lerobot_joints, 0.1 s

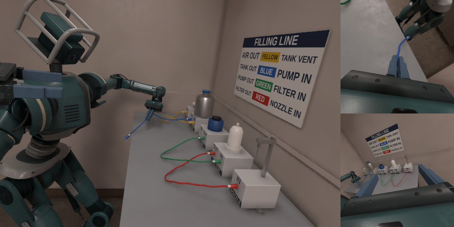R joints 21 56 61 126 -69 89 7, 300 -363 405, 80 60 -7, 59 -80 -8, 110. L joints 83 95 -91 86 -51 102 -115, 289 471 73, -21 -65 -73, -95 31 0, 5. Torso joints 350. Base. Camera 600 -752 495, -13 95 -29, 98 17 10
{"right_j1.pos": 20.7, "right_j2.pos": 56.0, "right_j3.pos": 60.9, "right_j4.pos": 125.9, "right_j5.pos": -69.0, "right_j6.pos": 88.8, "right_j7.pos": 7.1, "right_grip.pos": 100, "left_j1.pos": 82.9, "left_j2.pos": 95.2, "left_j3.pos": -90.7, "left_j4.pos": 86.5, "left_j5.pos": -50.6, "left_j6.pos": 101.6, "left_j7.pos": -115.5, "left_grip.pos": 5, "t1.pos": 349.7, "forward.pos": 0.0, "left.pos": 0.0, "turn_left.pos": 0.0}

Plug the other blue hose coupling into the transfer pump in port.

{"right_j1.pos": 20.7, "right_j2.pos": 55.9, "right_j3.pos": 60.9, "right_j4.pos": 125.9, "right_j5.pos": -69.0, "right_j6.pos": 88.8, "right_j7.pos": 7.1, "right_grip.pos": 100, "left_j1.pos": 83.3, "left_j2.pos": 95.2, "left_j3.pos": -89.2, "left_j4.pos": 85.5, "left_j5.pos": -48.3, "left_j6.pos": 97.7, "left_j7.pos": -107.5, "left_grip.pos": 0, "t1.pos": 349.8, "forward.pos": 0.0, "left.pos": 0.0, "turn_left.pos": 0.0}
